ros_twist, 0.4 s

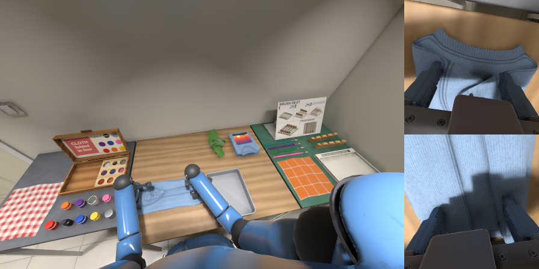R 419 -23 21, 0 0 -100, 100 -2 0, 90. L 423 295 18, 0 0 -100, 100 -2 0, 90. Base. Camera 108 -14 845, 67 -12 -74, -18 -98 0

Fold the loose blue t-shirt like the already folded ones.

right_twist: {linear: {x: -0.016, y: 0.012, z: -0.005}, angular: {x: 0.00, y: -0.01, z: -0.10}}
right_gripper: {position: 0.090}
left_twist: {linear: {x: 0.014, y: 0.011, z: -0.005}, angular: {x: 0.00, y: 0.00, z: -0.10}}
left_gripper: {position: 0.090}
cmd_vel: {linear: {x: 0.000, y: 0.000}, angular: {z: 0.000}}
